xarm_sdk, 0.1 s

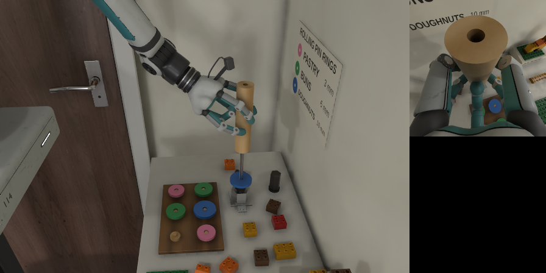R 604 221 1000, 77 -22 -60, -63 -42 -65, 38, tips 0 -34 147, 31 -11 147, 16 20 151, 12 -18 94, -24 -9 151. Base. Camera 506 -480 1444, 1 82 -57, 100 -3 -3
arm.set_servo_cartesian([604.1, 220.6, 999.6, -132.9, -27.9, -82.8])
arm.set_gripper_position(204)
arm.move_thumb(0.0, -33.9, 146.7)
arm.move_index(30.6, -11.2, 147.1)
arm.move_middle(16.2, 20.0, 150.7)
arm.move_ring(12.0, -17.7, 94.0)
arm.move_little(-24.3, -8.9, 150.7)
base.move(0.0, 0.0, 0.0)

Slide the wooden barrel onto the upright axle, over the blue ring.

arm.set_servo_cartesian([603.1, 220.7, 951.1, -132.9, -27.8, -82.8])
arm.set_gripper_position(127)
arm.move_thumb(0.0, -31.1, 145.6)
arm.move_index(27.0, -10.8, 146.0)
arm.move_middle(6.5, 11.0, 145.2)
arm.move_ring(11.5, -17.7, 96.3)
arm.move_little(-11.2, -2.6, 144.8)
